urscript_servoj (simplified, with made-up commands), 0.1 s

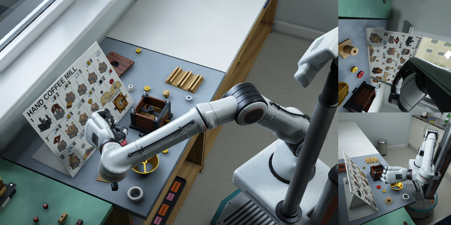R joints -72 38 71 -104 108 0, 477 479 186, 40 -81 -43, 90 44 0, 0, tips 25 53 155, 26 75 157, 9 64 89, -15 60 80, -31 59 73. Torso joints 346. Base. Camera -440 980 1389, 52 -42 -74, -63 -78 -1
servoj([-1.2596, 0.6567, 1.2339, -1.8158, 1.8934, 0.0068])
rq_move(255)
set_thumb([0.025, 0.053, 0.155])
set_index([0.026, 0.075, 0.157])
set_middle([0.009, 0.064, 0.089])
set_ring([-0.015, 0.060, 0.080])
set_little([-0.031, 0.059, 0.073])
set_torso([0.346])
set_base([0.000, 0.000, 0.0000])

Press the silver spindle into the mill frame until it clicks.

servoj([-1.2089, 0.5321, 1.3966, -1.7941, 1.8208, 0.0579])
set_thumb([0.025, 0.059, 0.152])
set_index([0.028, 0.068, 0.153])
set_middle([0.009, 0.063, 0.089])
set_ring([-0.015, 0.061, 0.079])
set_little([-0.030, 0.059, 0.073])
